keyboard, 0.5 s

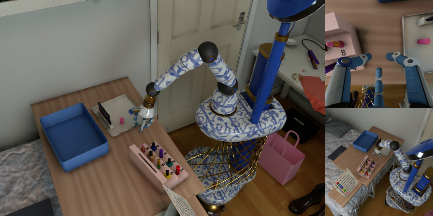R -97 1212 1118, -26 96 -12, 4 14 99, 39, tips 0 -27 146, 24 14 146, -24 14 147. Base. Camera 1326, 1 69 72, 100 -2 0

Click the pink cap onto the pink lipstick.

> a71 f6 w87 k1 e10 j2 x1
